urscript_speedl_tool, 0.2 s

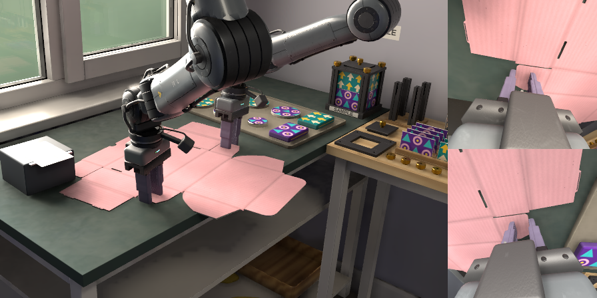R 38 566 1337, -5 100 -8, 50 9 86, 28. L -132 566 1042, 4 100 7, 50 -8 86, 29. Base. Camera 1330, 2 40 92, 100 -4 0

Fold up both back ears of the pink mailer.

speedl(in_tool([0.002, -0.007, -0.035, 0.00, 0.00, 0.00]), a=5) # right
rq_move(185) # right
speedl(in_tool([0.000, 0.007, -0.037, 0.00, 0.00, 0.00]), a=5) # left
rq_move(183) # left
set_base([0.000, 0.000, 0.00])
